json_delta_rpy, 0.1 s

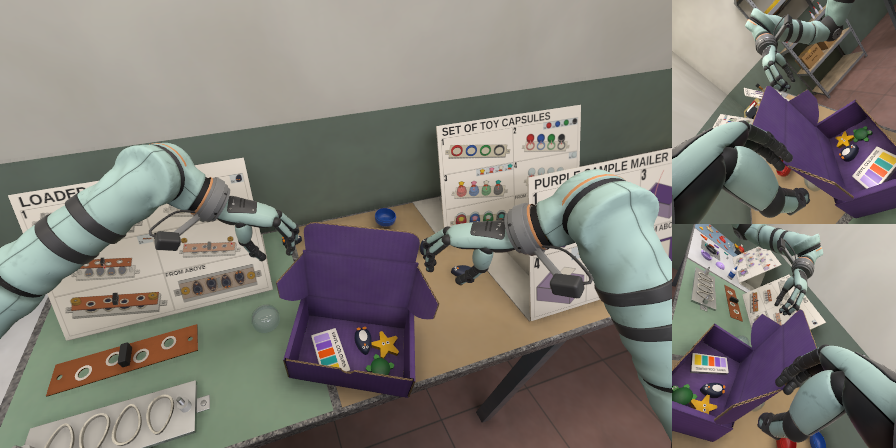R 459 -99 1025, 2 18 -98, 33 93 18, 33, tips 13 16 104, 17 62 105, 3 62 105. L 461 172 1026, 3 -19 -98, -33 93 -19, 32, tips 13 -17 104, 18 -62 105, 3 -62 105. Base. Camera 129 14 1407, 73 12 -67, 15 -99 -1

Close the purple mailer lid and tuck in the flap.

{"right": {"position": {"x": 2.0, "y": -0.3, "z": 1.5}, "rotation": {"roll": 3.0, "pitch": 2.6, "yaw": -0.2}}, "left": {"position": {"x": 1.6, "y": -0.7, "z": 1.7}, "rotation": {"roll": -3.3, "pitch": 2.6, "yaw": 0.5}}}
